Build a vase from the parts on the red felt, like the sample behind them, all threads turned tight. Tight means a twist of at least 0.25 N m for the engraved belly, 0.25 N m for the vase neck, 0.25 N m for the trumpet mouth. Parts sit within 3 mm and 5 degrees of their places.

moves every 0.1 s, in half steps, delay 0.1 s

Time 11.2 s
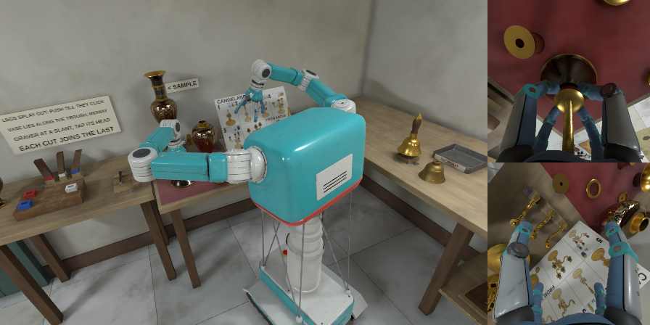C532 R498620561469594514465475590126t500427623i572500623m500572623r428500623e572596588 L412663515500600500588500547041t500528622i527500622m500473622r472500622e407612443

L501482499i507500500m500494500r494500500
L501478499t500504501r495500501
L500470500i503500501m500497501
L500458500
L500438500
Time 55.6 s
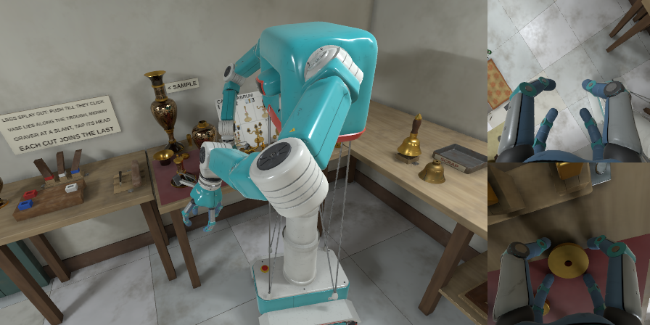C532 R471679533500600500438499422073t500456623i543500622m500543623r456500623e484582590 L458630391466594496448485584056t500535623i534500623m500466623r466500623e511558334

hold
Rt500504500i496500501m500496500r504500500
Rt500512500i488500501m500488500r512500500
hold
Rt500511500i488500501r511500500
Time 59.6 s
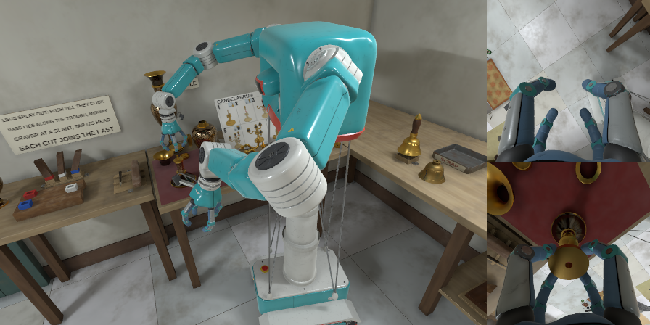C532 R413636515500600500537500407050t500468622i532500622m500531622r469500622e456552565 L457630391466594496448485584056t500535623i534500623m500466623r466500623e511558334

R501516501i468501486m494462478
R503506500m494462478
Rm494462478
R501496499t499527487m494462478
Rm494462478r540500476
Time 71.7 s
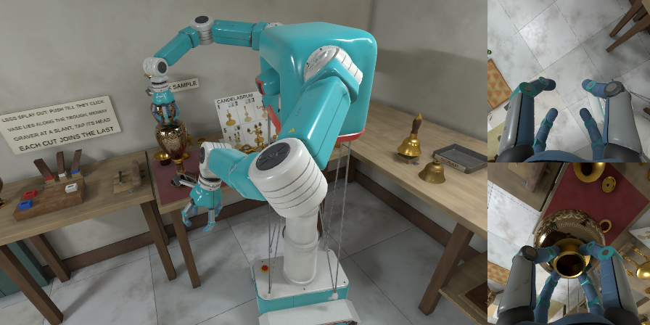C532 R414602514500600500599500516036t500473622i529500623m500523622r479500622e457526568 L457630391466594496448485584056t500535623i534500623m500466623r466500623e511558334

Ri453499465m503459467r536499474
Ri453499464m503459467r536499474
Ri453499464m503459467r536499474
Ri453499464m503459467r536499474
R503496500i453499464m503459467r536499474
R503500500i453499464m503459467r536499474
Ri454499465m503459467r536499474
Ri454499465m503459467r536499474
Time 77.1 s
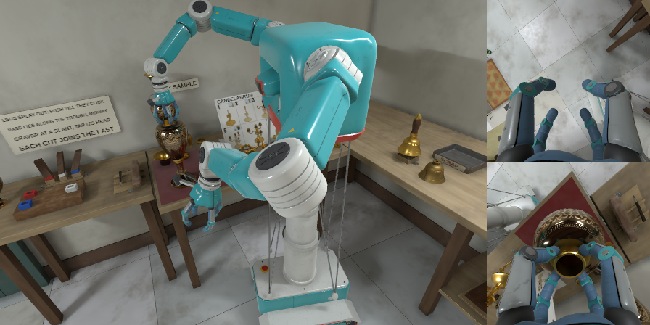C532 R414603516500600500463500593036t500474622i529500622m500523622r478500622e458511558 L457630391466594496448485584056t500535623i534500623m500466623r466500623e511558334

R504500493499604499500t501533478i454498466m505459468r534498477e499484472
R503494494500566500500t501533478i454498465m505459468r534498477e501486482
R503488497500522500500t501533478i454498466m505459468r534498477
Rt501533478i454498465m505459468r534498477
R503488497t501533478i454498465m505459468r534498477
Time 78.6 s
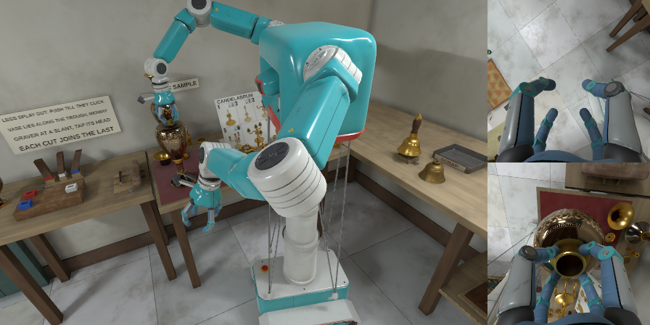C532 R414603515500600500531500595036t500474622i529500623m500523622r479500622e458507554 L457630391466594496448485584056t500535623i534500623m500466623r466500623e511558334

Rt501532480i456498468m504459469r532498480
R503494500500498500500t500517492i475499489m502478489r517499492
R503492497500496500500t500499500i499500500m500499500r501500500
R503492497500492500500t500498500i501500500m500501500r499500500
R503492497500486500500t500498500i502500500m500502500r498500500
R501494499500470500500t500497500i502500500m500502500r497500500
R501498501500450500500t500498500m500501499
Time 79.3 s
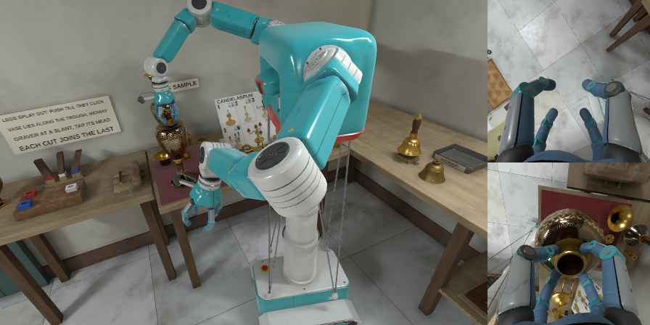C532 R414603515500600500525500597042t500471622i532500623m500527623r476500623e458507554 L457630391466594496448485584056t500535623i534500623m500466623r466500623e511558334

R501500501500428500500t500501500r498500500
R501500501500406500500t500501500i499500500e497516514
R500498500501394501500m500499499
R500498500501392501500
R503498500500392500500m500498499e499518518
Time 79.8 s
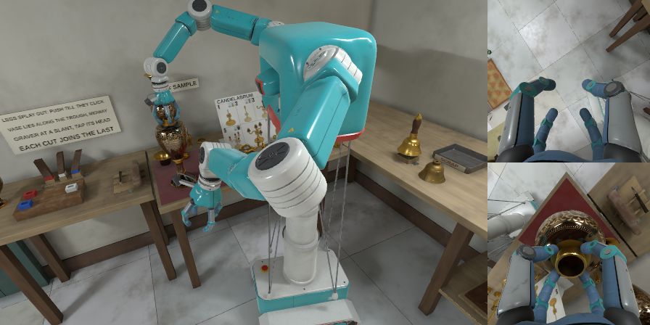C532 R414603515500600500455500589045t500470622i532500623m500529623r474500623e458511558 L457630391466594496448485584056t500535623i534500623m500466623r466500623e511558334

R501498501500392500500
R500498500500392500500
R501498499500392500500m500497500e497516509
R501500499500392500500
R501498499501390501500m500496500
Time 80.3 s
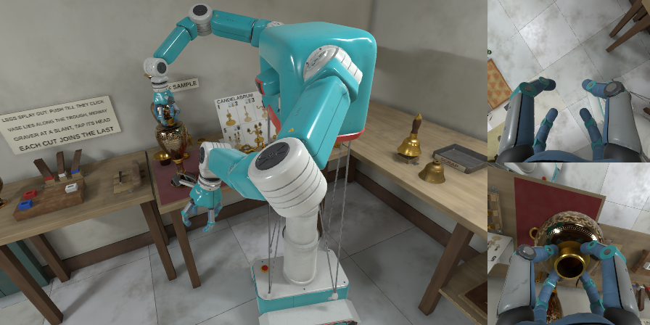C532 R413603515500600500400500510045t500470622i532500623m500529622r473500623e457516563 L457630391466594496448485584056t500535623i534500623m500466623r466500623e511558334

R500498500501390501500m500496499e499514507
R501498501500392500500r502500499
R503498500500392500500
R501498501500390500500r503500499e497516506
R503500500503390500500r503500499
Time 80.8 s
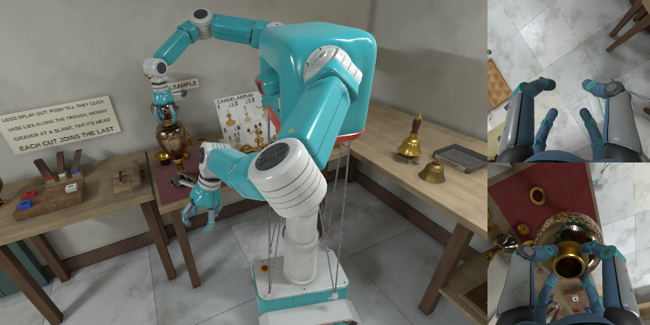C532 R413603515500600499439499420044t500470622i532500623m500527623r473500623e457521565 L457630391466594496448485584056t500535623i534500623m500466623r466500623e511558334

R503500500501392501500i500500499
R503500503500392500500e500510506
R503500503500392500500i501500500r503500499
R501498501501390501500
R503498503501390501500e499512504
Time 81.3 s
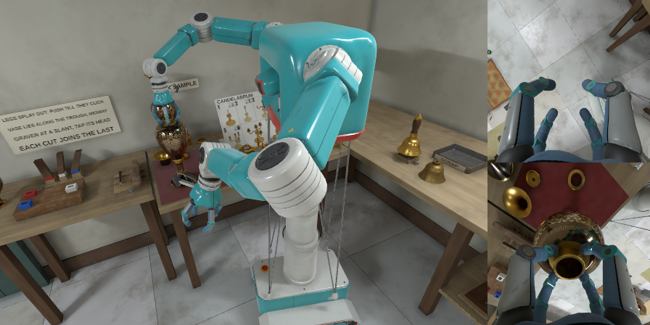C532 R413603515501600499535499406044t500470622i531500622m500527622r473500622e457524567 L457630391466594496448485584056t500535623i534500623m500466623r466500623e511558334

R503498503501392501500r503500499
R501498501500392500500e500508503
R501498501500392500500
R500498503501390501500i501500501
R500498503501392501500r503500499e502504504
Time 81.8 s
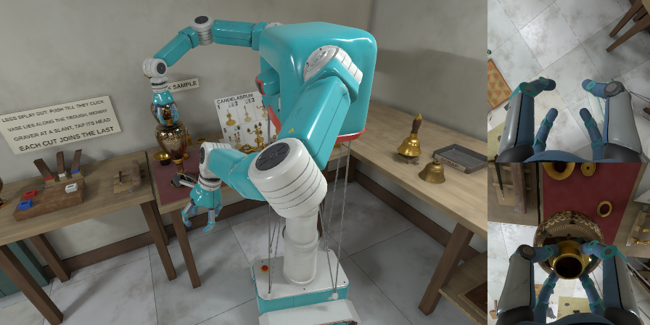C532 R413603515501600500598499481043t500470622i532500623m500527622r473500622e457527568 L457630391466594496448485584056t500535623i534500623m500466623r466500623e511558334

R500498503500392500500
R501500501500420500500m500499500
R500500503500462500500
hold
hold
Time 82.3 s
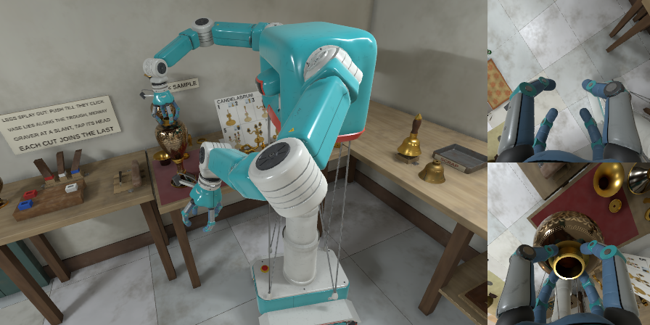C532 R413603515500600501584500555044t500470622i532500623m500527623r473500622e457528568 L457630391466594496448485584056t500535623i534500623m500466623r466500623e511558334

Rt500499501m500500501r501500501
R500500500499510501500t500502501i496500500m500501500r498500501
R500502500499520501500t500503501
R500502500499540499500t500504500i495500500m500501500
R501502499499560499500t500506498i490500497m500489497r511500497e498492493
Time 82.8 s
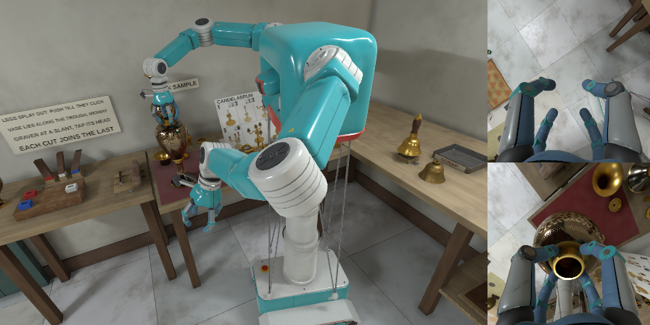C532 R413603515500600500587500550043t500472623i530500623m500528623r472500623e457528569 L457630391466594496448485584056t500535623i534500623m500466623r466500623e511558334

R501502499500584500500t500515493i477500490m500476489r525500489
R501502499500602500500t500521489i469500483m500467482r534500481
R500502500499612501500t500518491i474500487m500471485r529500485
R500500500499612501500t500517492i476500489m500473487r527500487e498488493
R500500500500612500500i477500489r526500487
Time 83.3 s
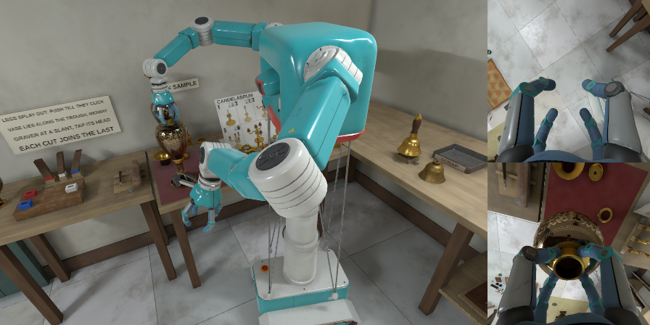C532 R413604515500600500597500475038t500475622i526500622m500526622r475500622e457527568 L457630391466594496448485584056t500535623i534500623m500466623r466500623e511558334

R501500499500614500500t500516492
R501500499500612500500t500516493i477500490m499474488e501490496
R500500500500612500500
R501500499500610500500e500488492
R501500499499612501500
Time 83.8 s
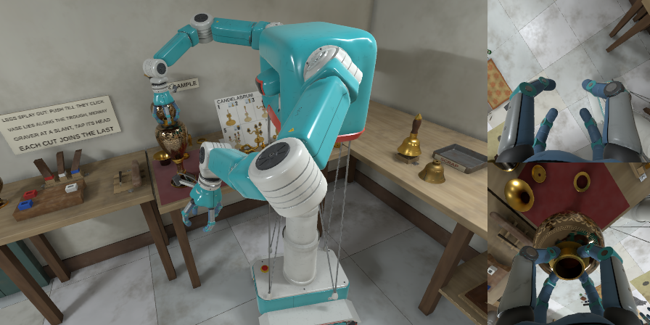C532 R413604515500600500528500404038t500474622i526500622m500526622r475500622e457524566 L457630391466594496448485584056t500535623i534500623m500466623r466500623e511558334

R501500499499612501500
R501500499499610499500e498488490
R501500499499610499500t500515493i478500490m499475488r525500488
R501500499500610500500
R501500499499610501500i479500490m499475488e500486489
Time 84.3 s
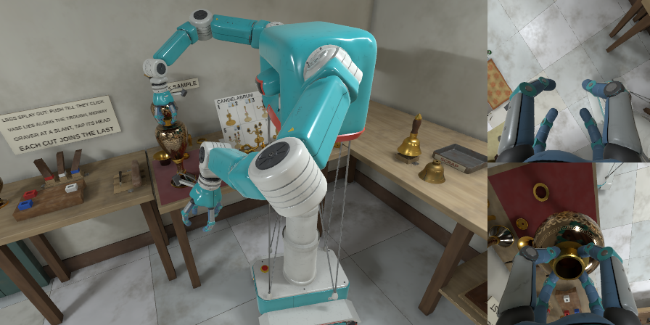C532 R413604515500600500441500419038t500474622i526500622m500525622r474500622e457521565 L457630391466594496448485584056t500535623i534500623m500466623r466500623e511558334

R501500499499612501500m499475488
R501500499500612500500i478500490m499475488e500484486
R501500499499612499500t500516493i477500490m499474487r526500487
R501500499499612501500m498473487r527500487
R501500499499610501500m498473487e500484483
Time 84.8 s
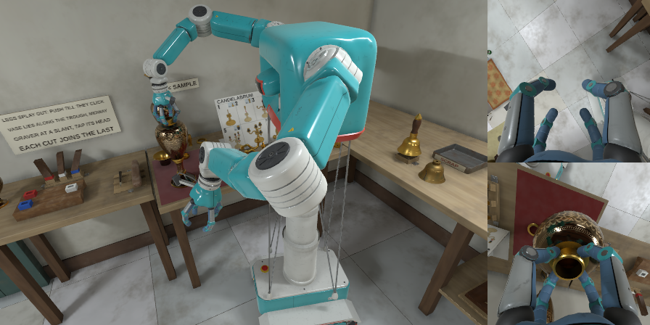C532 R413604515500600500402500519038t500474622i526500622m500525622r474500622e457517562 L457630391466594496448485584056t500535623i534500623m500466623r466500623e511558334

R501500499499610499500m498473487
R501500499500610500500m498473487r526500487
R503500497499610501500m498474487e501480479
R503500497499612501500i478499490m498474487
R503500497499610499500m498474487
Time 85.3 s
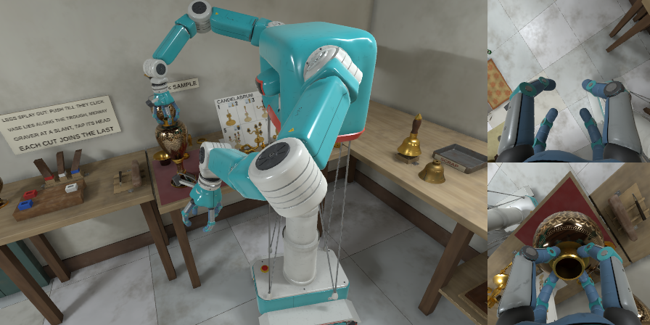C532 R413604515500600500465500594038t500474622i526500622m500526622r474500622e457512558 L457630391466594496448485584056t500535623i534500623m500466623r466500623e511558334

R503500497499602499500t500515493m498474487e501486479
R503500497499564501500m498474487
Ri478499490m498474487
R503500497500504500500i478499490m498474487r526499487
Ri478499490m498474487r526499487
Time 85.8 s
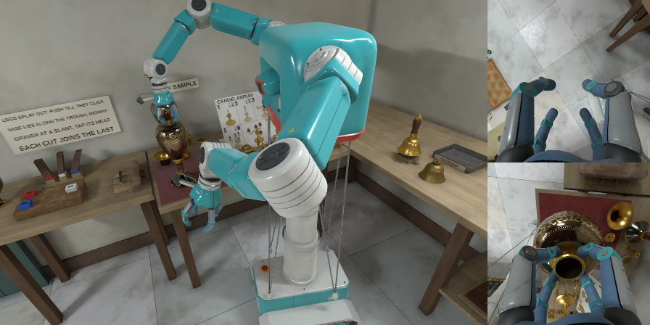C532 R413604515500600500533500594038t500474622i526500622m500526622r475500622e458509554 L457630391466594496448485584056t500535623i534500623m500466623r466500623e511558334

Rt500516493i478499490m497474487r526499487
R501498499500500500500i478499490m497474487r526499487
Ri478499490m497474487r526499487
Ri478499490m497474487r526499487
Ri478499490m497474487r526499487
Ri478499490m497474487r526499487
Ri478499490m497474487r526499487
Ri478499490m497473487r526499487
Ri478499490m497473487r526499487
Rt500515494i479499491m498475488r525499488
R501498499500496500500t500507497i489500496m498487495r513500495
R501500499499490501500t500499500i500500501m500500501r500500501
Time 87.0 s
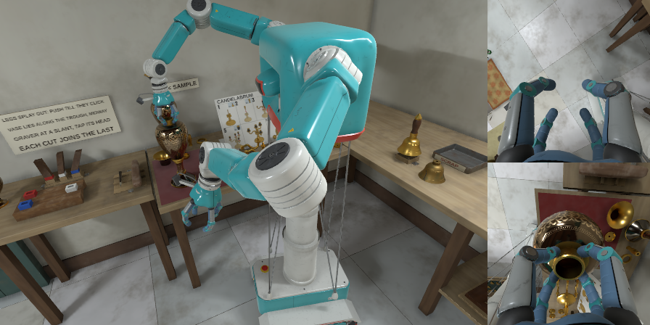C532 R413604515500600501534499594038t500474622i526500622m500526622r475500622e458509554 L457630391466594496448485584056t500535623i534500623m500466623r466500623e511558334

R501500499499472501500t500498500i501500500m500501500r499500500
R501500499500450500500t500497500i503500500m500502500r497500500
R501502499500428500500m500502500
R500502500500406500500e498518517
R500500500500392500500i501500500m500501500r498500500
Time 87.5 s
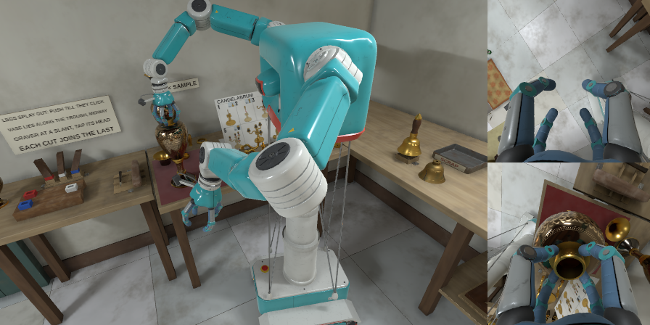C532 R413604515500600500499500600044t500471622i529500622m500529622r472500622e457511556 L457630391466594496448485584056t500535623i534500623m500466623r466500623e511558334

R500500500500388500500r498500500
R499500501500388500500i502500500r498500500e497518514
R500500503501388499500i501500500
R501500501501388499500
R501500501500388500500i501500500e497518511
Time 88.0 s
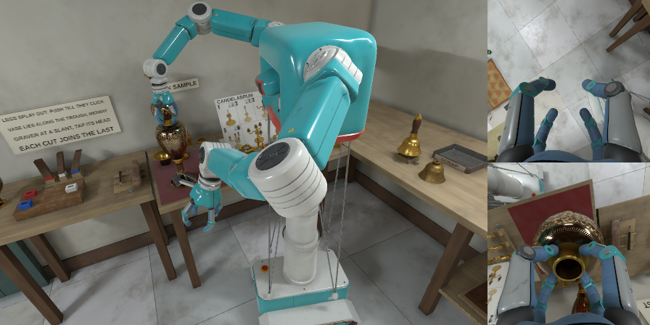C532 R413604515500600501415500552046t500471622i529500622m500529622r470500622e457515560 L457630391466594496448485584056t500535623i534500623m500466623r466500623e511558334

R500498503500390500500
R501498501500390500500r501500500
R501498501500388500500e499516510
R503498503501388501500
R501498501501388501500
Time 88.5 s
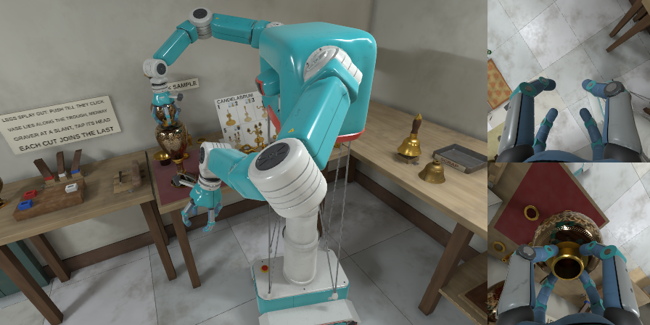C532 R413604515500600500411500454046t500471622i530500622m500529622r470500622e457519564 L457630391466594496448485584056t500535623i534500623m500466623r466500623e511558334

R501498501501390499500e500510506
R501498501501390499500
R501498501501388501500
R501498501501390501500
R503498500500392500500e500510506
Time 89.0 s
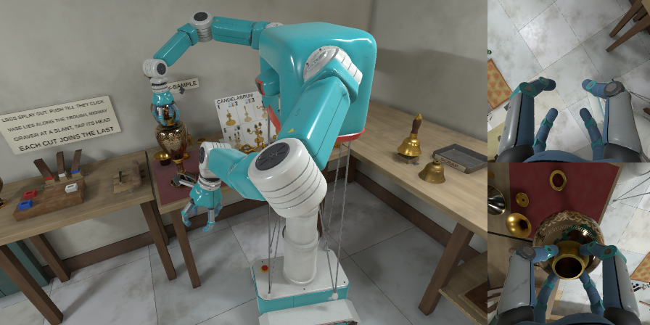C532 R413604515500600500494500400046t500471622i530500622m500529622r471500622e457523566 L457630391466594496448485584056t500535623i534500623m500466623r466500623e511558334

R503498500500390500500
R501498501501390501500e499506501
R501498501501390501500
R501498501500388500500
R501498501500390500500
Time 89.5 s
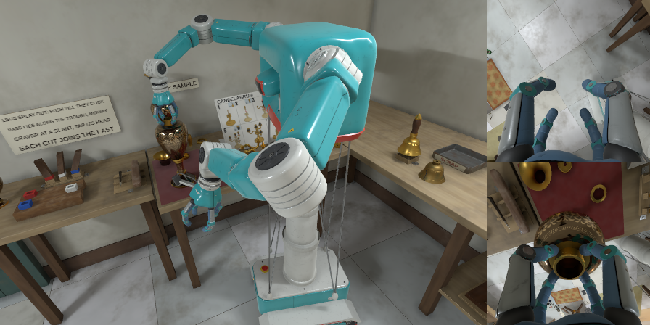C532 R413604515500600500582500443046t500471622i530500622m500529622r471500622e457525567 L457630391466594496448485584056t500535623i534500623m500466623r466500623e511558334

R501498501501392501500m500500501e500508503
R503498500501390501500
R503498500501388501500e499504499
R501498501500418500500
R500498503500462500500
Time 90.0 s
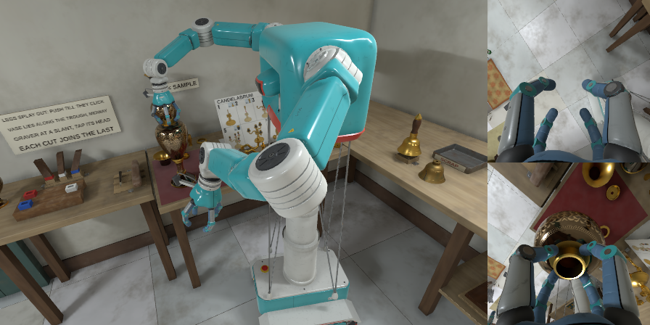C532 R413604515500600500591500541045t500471622i530500622m500529622r471500622e457528568 L457630391466594496448485584056t500535623i534500623m500466623r466500623e511558334

Rm500501500
Rm500502500
Rt500499501i502500501m500502501r498500501
R501500499500506500500t500502501i498500501m500498501r502500501
R501500499500514500500m500497501
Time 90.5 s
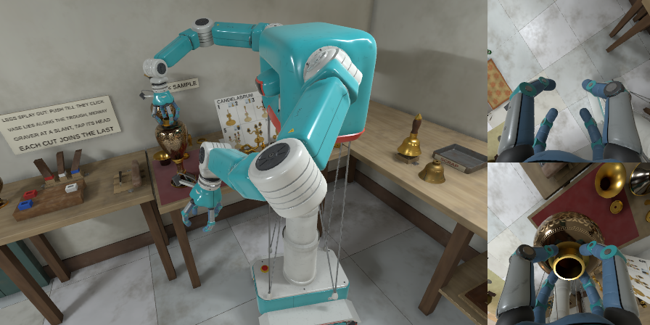C532 R413604515500600500583500555045t500470622i530500622m500529622r470500622e457528569 L457630391466594496448485584056t500535623i534500623m500466623r466500623e511558334

R501500499500530500500t500503501i497500501r503500501
R501502499499550501500t500501500i499500500m500499500r501500500
R501502499499574501500t500511496i484500494m500483494r516500494
R501502499500596500500t500520490i472500486m500471485r528500486e500494497
R501502499500608500500t500520490i472500486m500470484r529500485
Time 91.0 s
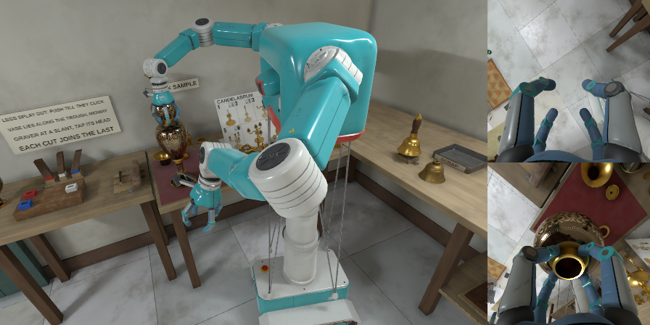C532 R413604515500600500598500522040t500473623i527500622m500527623r473500623e457528569 L457630391466594496448485584056t500535623i534500623m500466623r466500623e511558334

R501500499499612501500t500518492i476500488m500474487r526500487e500486494
R501500499499610501500t500516493i477500489m500475488r524500489
R501500499500610500500i478500490m500476489r523500489
R500500500500610500500e500490494
R500500500500612500500
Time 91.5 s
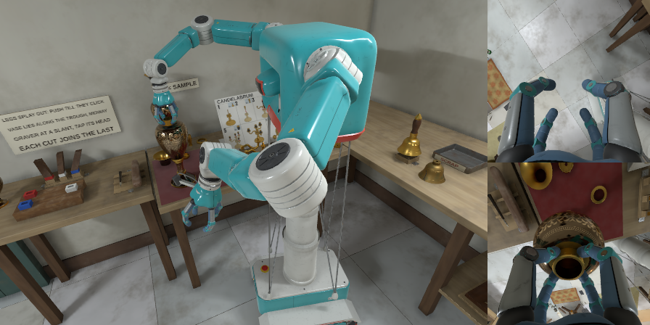C532 R413604515500600500571500429038t500474622i525500622m500526622r474500622e457526567 L457630391466594496448485584056t500535623i534500623m500466623r466500623e511558334

R501500499500610500500t500515493i479500490m500477489
R500500500499610501500r522500490e500486492
R500500500499610501500
R500500500500610500500r523500489
R499500499500610500500e498492490
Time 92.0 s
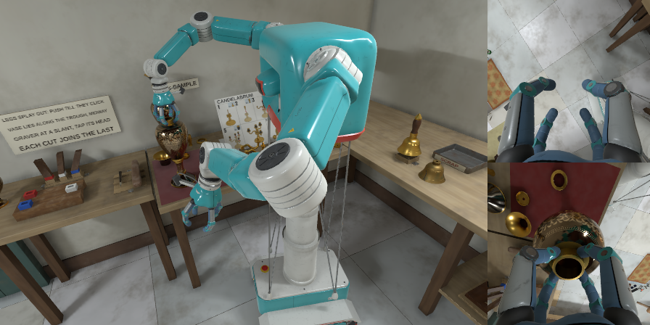C532 R413604515500600500476500403038t500474622i525500622m500526622r474500622e457522566 L457630391466594496448485584056t500535623i534500623m500466623r466500623e511558334

R500500500500612500500t500516493i478500490m500476489r524500489
R500500500499612501500e500484489
R500500500499608501500
R501500499500610500500
R501500499500612500500e498490487
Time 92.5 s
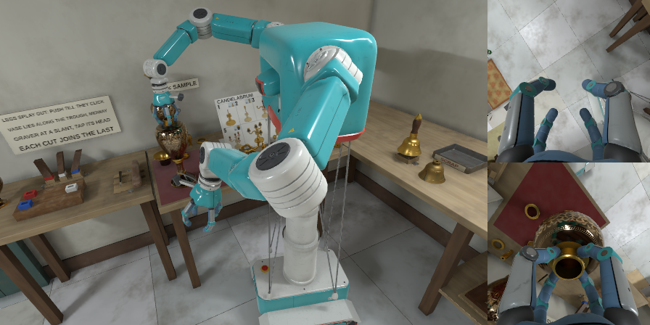C532 R413604515500600500405500470038t500474622i525500622m500526622r474500622e457519563 L457630391466594496448485584056t500535623i534500623m500466623r466500623e511558334

R501500499500610500500
R501500499499610501500e500482483
R501500499499608501500
R501500499500608500500
R501500499500610500500e501484484
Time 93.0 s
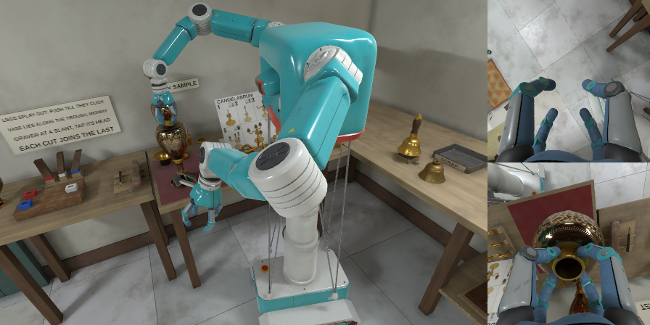C532 R413604515500600500425500566038t500474622i525500622m500526622r474500622e457515560 L457630391466594496448485584056t500535623i534500623m500466623r466500623e511558334

R501500499499612501500
R503500497499610501500e502480480
R503500497500610500500
R503500497500582500500
R503500497499538501500
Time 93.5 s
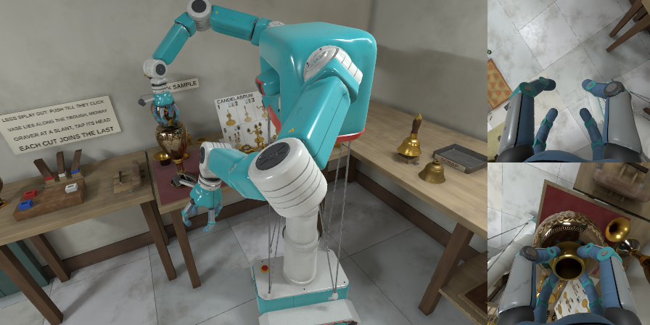C532 R413604515500600500517500598038t500474622i525500622m500526622r474500622e457510556 L457630391466594496448485584056t500535623i534500623m500466623r466500623e511558334

hold
hold
R501498499500500500500
hold
hold
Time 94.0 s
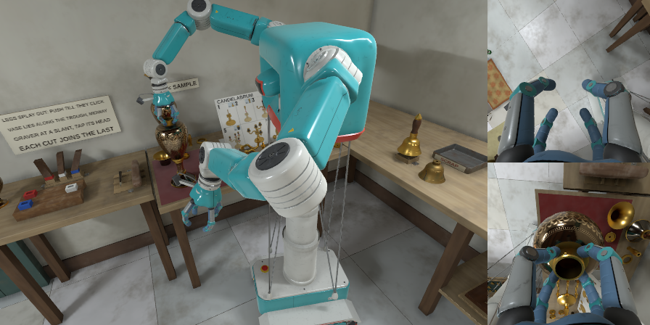C532 R413604515500600500534500594038t500474622i525500622m500526622r474500622e457510555 L457630391466594496448485584056t500535623i534500623m500466623r466500623e511558334

hold
hold
R501498499500500500500
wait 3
R501498499500494500500t500511496i485500494m500484494r516500494
R503500497499484501500t500503499i496500499m500496499r504500499
R503500497499464501500t500499500i501500500m500501500r499500500
R501500499500440500500t500498500i502500500m500502500r498500500
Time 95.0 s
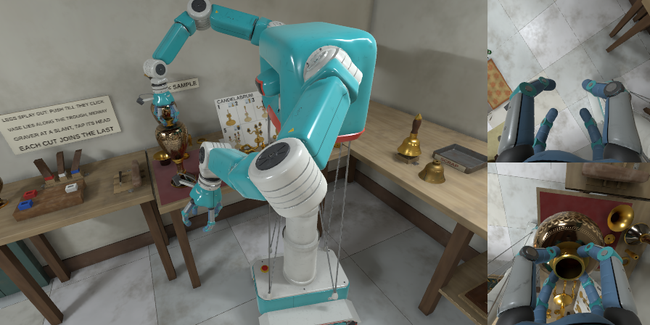C532 R413604515500600500526500597039t500474622i526500622m500527622r473500622e457510555 L457630391466594496448485584056t500535623i534500623m500466623r466500623e511558334

R501500499500416500500t500497500i503500500m500503500r497500500
R501500499500398500500i502500500e497518514
R501500501500390500500r498500500
R500500500500388500500r498500500
R500500503500386500500r498500500e499518516
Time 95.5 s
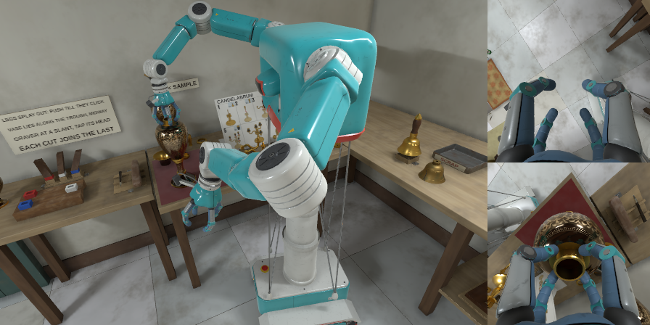C532 R413604515500600500445500584046t500471622i529500622m500530622r471500622e457514559 L457630391466594496448485584056t500535623i534500623m500466623r466500623e511558334

R500500503500386500500
R501500501500386500500i501500500
R501498501501388501500e499514510
R501498501501388501500r499500501
R501498501500388500500r500500501
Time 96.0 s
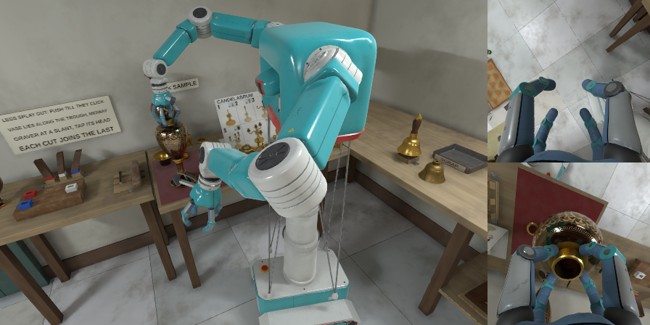C532 R413604515500600500400500496046t500471622i530500622m500530622r469500622e457518563 L457630391466594496448485584056t500535623i534500623m500466623r466500623e511558334

R500498503500388500500t500499500i501500500m500501500e500514508
R500498503500390500500
R501498501501390501500
R500498500501390501500r499500500e499510504
R501498501500388500500
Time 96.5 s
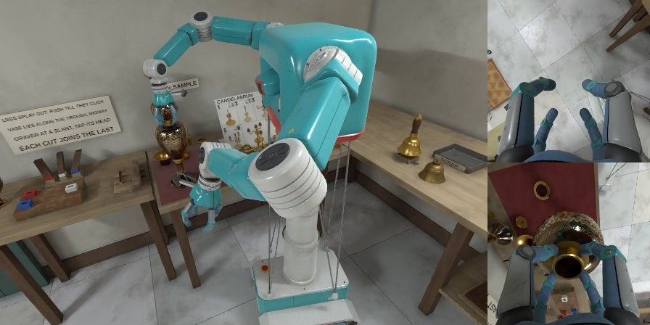C532 R413604515500600500452500412047t500470622i530500622m500531622r470500622e457522565 L457630391466594496448485584056t500535623i534500623m500466623r466500623e511558334

R503498500500388500500
R501498501500388500500e499512504
R503498500501388501500
R501498499501390501500
R501498501500388500500e499508501
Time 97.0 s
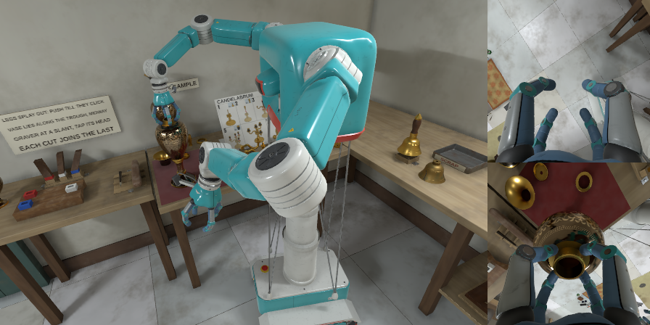C532 R413604515500600500551500414047t500470622i530500622m500531622r469500622e457525567 L457630391466594496448485584056t500535623i534500623m500466623r466500623e511558334

R501498501500390500500
R501498501501390501500
R503498500501390501500
R503498500500390500500e500508503
R501498501500388500500
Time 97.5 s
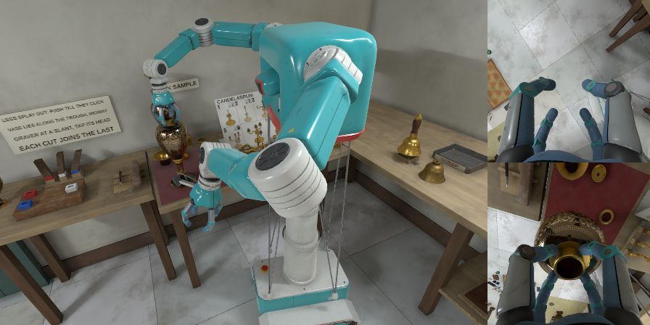C532 R413604515500600500600500500047t500470622i530500622m500530622r469500622e457528568 L457630391466594496448485584056t500535623i534500623m500466623r466500623e511558334

R501498501501398501500m500501501
R501498501501436501500
R501498501500476500500
R501498501500496500500
hold
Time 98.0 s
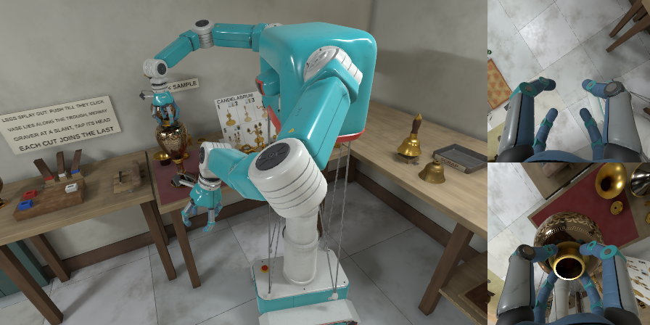C532 R413604515500600500583500556047t500470622i530500622m500530622r469500622e457530569 L457630391466594496448485584056t500535623i534500623m500466623r466500623e511558334

hold
Rt500502501i498500501m500498501r502500501
R501500499500508500500t500507501i494500501m500494501r507500501
R501500499500518500500t500507498i489500497m500488497r512500497
R501502499500538500500t500520491i471500486m500470486r530500486
R501504499500558500500t500529482i460500472m500459471r540500472
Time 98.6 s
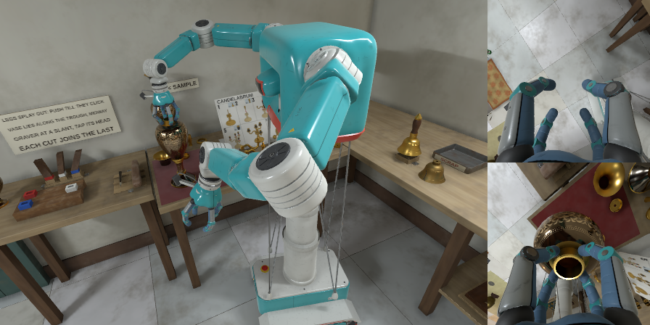C532 R413604515500600500586500551041t500474623i527500623m500528623r473500623e457530569 L457630391466594496448485584056t500535623i534500623m500466623r466500623e511558334

R501504499499576501500t500531481i458500469m500457468r542500469
R501506499499590501500t500530481m500458469
R501506499500596500500r540500470
R501508499500596500500m500459470
R501508499500596500500
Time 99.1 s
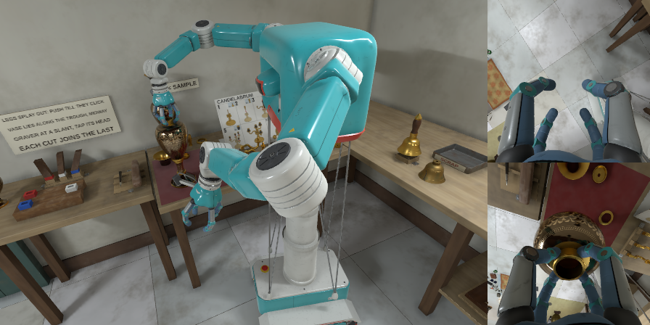C532 R413604515500600500598500483037t500475621i525500621m500526621r475500622e457530569 L457630391466594496448485584056t500535623i534500623m500466623r466500623e511558334

R501508499500596500500
R501508499500596500500
R501508499499596501500
R501510499499596501500
R501508499500596500500
